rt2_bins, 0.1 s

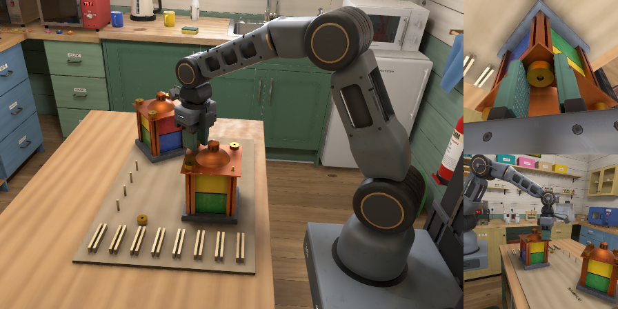R 464 -242 174, 0 0 -100, -63 -78 0, 28. Base. Camera 363 598 649, 1 -86 -52, -100 -4 5

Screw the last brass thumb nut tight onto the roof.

0 129 129 138 128 128 128 151 128 128 128
